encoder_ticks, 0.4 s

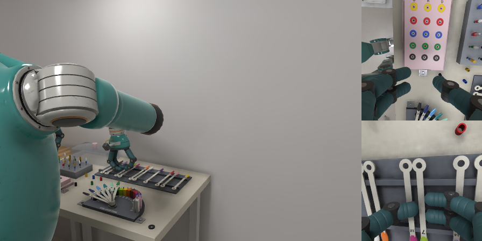R joints 74 25 -64 66 66 -95 -27, 520 -99 17, -4 -17 -98, 17 97 -17, 7, tips 0 -13 130, 12 12 131, -12 12 131. L joints 101 51 -88 125 -87 75 84, 331 79 143, 0 1 -100, 99 -16 0, 29, tips 0 24 146, 12 -22 147, -12 -22 147. Torso joints 483. Base. Camera -436 -586 474, 94 25 -23, 26 -96 1
2895,2336,1317,2798,2799,969,1736,7,0,-13,130,12,12,131,-12,12,131,3192,2623,1048,3465,1056,2903,3008,29,0,24,146,12,-22,147,-12,-22,147,483,0,0,2048

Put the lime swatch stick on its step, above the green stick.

2893,2332,1315,2792,2796,974,1734,7,0,-13,130,12,11,131,-12,11,131,3193,2623,1048,3465,1056,2903,3008,29,0,24,145,12,-22,147,-12,-22,147,483,0,0,2048
